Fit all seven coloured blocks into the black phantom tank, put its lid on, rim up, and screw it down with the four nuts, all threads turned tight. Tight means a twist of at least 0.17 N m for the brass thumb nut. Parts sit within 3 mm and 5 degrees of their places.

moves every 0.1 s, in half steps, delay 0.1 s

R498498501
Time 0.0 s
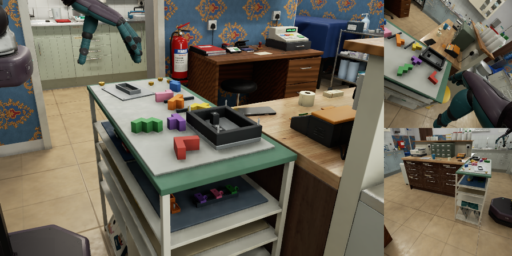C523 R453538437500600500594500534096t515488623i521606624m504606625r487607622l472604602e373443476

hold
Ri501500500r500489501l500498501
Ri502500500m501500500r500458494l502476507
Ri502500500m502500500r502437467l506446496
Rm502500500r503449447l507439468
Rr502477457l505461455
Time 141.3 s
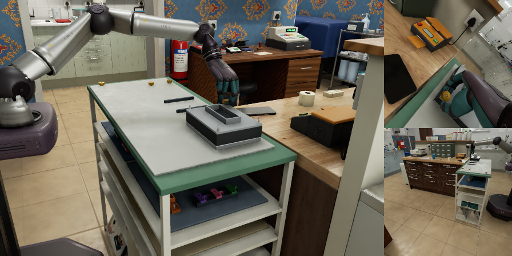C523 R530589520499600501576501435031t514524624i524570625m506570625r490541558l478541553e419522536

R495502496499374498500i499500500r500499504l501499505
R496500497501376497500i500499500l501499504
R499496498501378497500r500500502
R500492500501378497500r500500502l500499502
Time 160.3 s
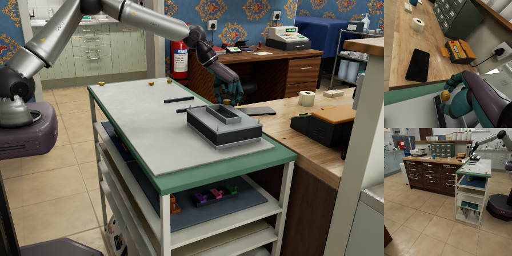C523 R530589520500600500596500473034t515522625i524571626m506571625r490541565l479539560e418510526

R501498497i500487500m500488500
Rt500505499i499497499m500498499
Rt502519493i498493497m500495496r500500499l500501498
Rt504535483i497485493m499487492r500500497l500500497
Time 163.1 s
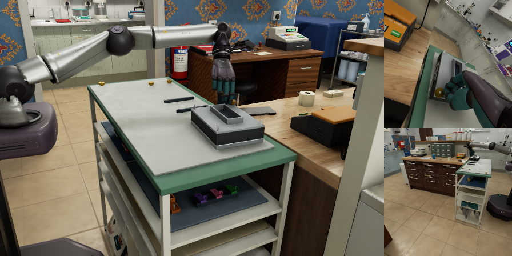C523 R530589519500600500507500400000t518553617i522561625m505551622r490541562l479540556e439543529

Rt498468507i501510500m501517502
Rt500478503i501506501r500500502l500500502
Rt500493501
Rt500499500
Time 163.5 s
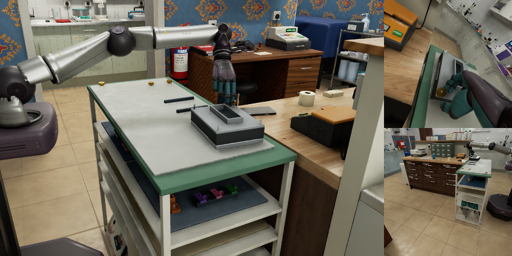C523 R531590520500600500507500400036t515520624i524571625m507570625r490540565l478539559e439543529

Rt500503500
hold
hold
R495466503502496499500
R489440517502488499500t500498500i500502500m500502501
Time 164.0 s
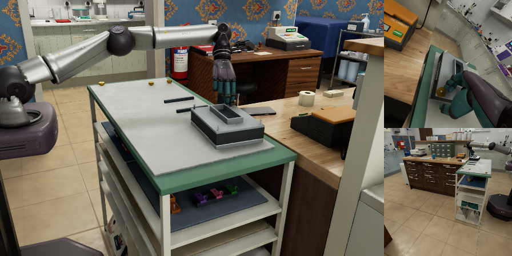C523 R530588520500600500508500400034t515522625i524571626m507571625r490540566l478539560e439542529

R470440553500470500500e445462542
R451466589500450500500m500502500e407456576
R436486617500436500500
R431494627499430498500
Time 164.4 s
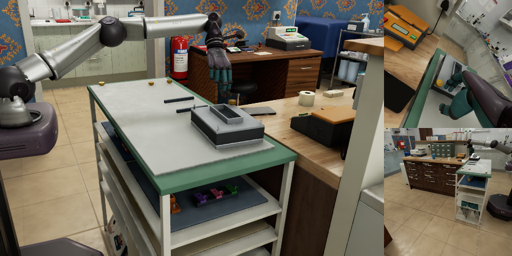C523 R524581534500600501533501406038t515520625i524573626m507573625r490540566l478539560e425534539

R429496628499428498500
R430498630500428500500
R431498627500428500500
R432500629500428500500
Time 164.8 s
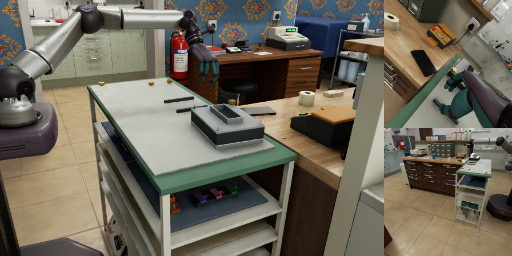C523 R512581557500600500570500429038t515520625i524573626m507573625r490540566l478539560e406525548

R430498630500428500500
R430498630502428499500e430472506
R430498630502428499500e440474503
R432498629502426499500e453476498
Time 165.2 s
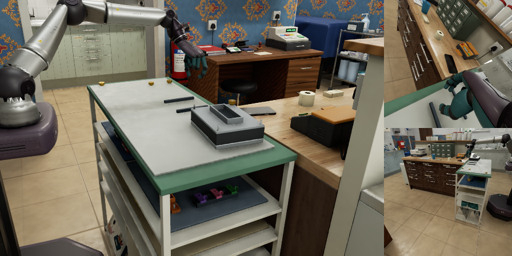C523 R498581583500600500596500471038t515520625i524573626m507573625r490540566l478539560e393520549

R430498630502426499500
R432496629502428499500
R432496629502428499500
R430496630502428499500
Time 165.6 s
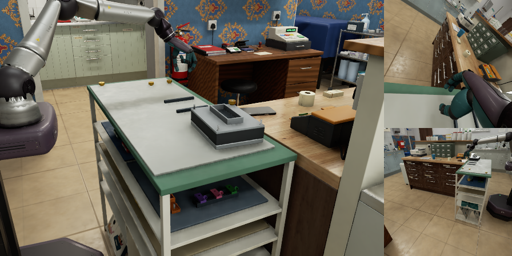C523 R488581604500600500600500510038t515520625i524573626m507573625r490540566l478539560e388516548

R432498629500428500500
R432500626500428500500
R439508613502436499500
R449520594503446501500
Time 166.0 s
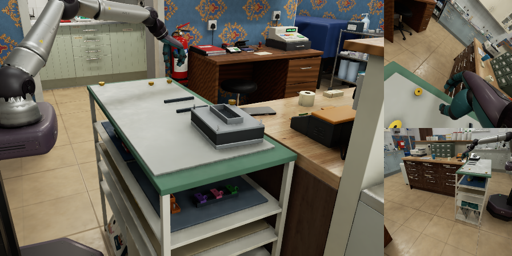C523 R477581626500600499586500551038t515520625i524573626m507573625r490540566l478539560e392517548

R466540562503464501500
R483560535503480501500
R492570511
R496566502
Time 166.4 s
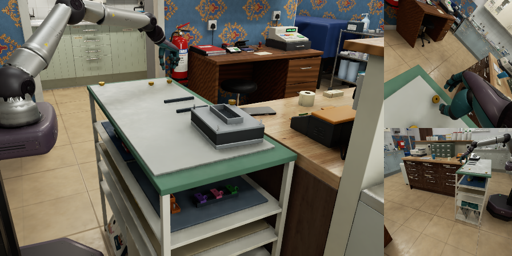C523 R472590635500600500576500564038t515520625i524573626m507573625r490540566l478539560e395521550

R498544496500500500500
hold
R500506496
hold
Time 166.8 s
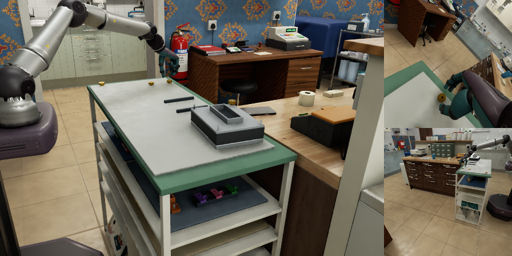C523 R472596635500600500576500565038t515520625i524573626m507573625r490540566l478539560e395523551

hold
R499498498
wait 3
R504512498
R506526499
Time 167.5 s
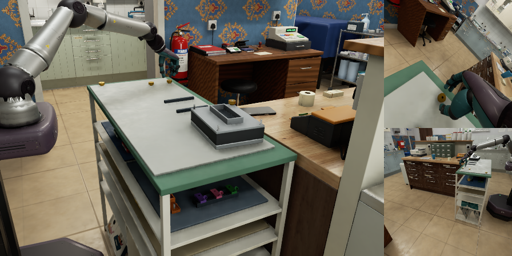C523 R472596635500600500576500565038t515520625i524573626m507573625r490540566l478539560e395523551

R504536500e502524512
R502534499
R499524498
hold
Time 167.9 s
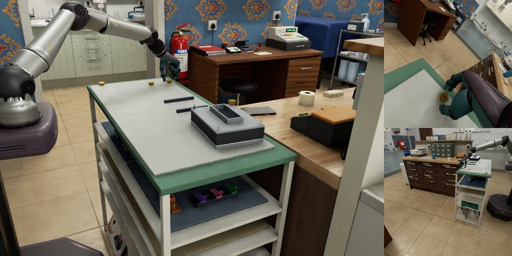C523 R473603636500600500576500565038t515520625i524573626m507573625r490540566l478539560e396526553

hold
Rt500507500i500492500m500494500
Rt500513500i500487500m500488500
Ri500493500m500488500
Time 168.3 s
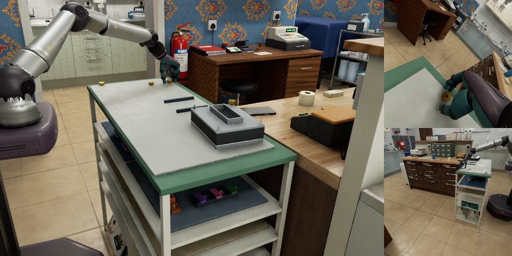C523 R473603636500600500576500565031t515524625i524569626m507570625r490540566l478539560e396527553

Rt500505500i500494499m500495500
Rt501507497i499494498m499497498
Rt502523491i498486496m499489495r500500498l501501498
Rt504534485i497482493m499484492r500500497
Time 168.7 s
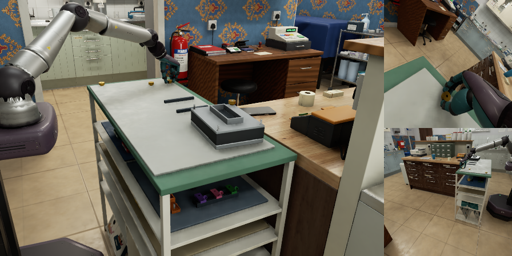C523 R473603636500600500576500565018t515530624i524562625m506564625r490540566l478539560e396527553

Rt504536483i496481492m499483491l501500497
Rt505536482i496480491m499482491r500500497l500500498
Rr500500497l500500498
Rt504535483i497480492m500483492l500500498
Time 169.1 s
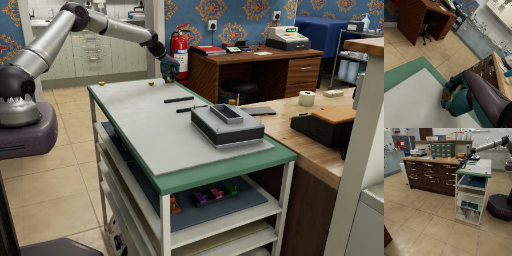C523 R473604636500600500576500564015t515532624i524561625m505563624r490540562l479540556e396527553

Rt504533484i496481492r500500497l501501498
Rt503531486i495483493m500485493l501501498
Rt503528488i495484494m500486494r500501497l500501498
R498478496t502524490i496486495m501488495l500500498
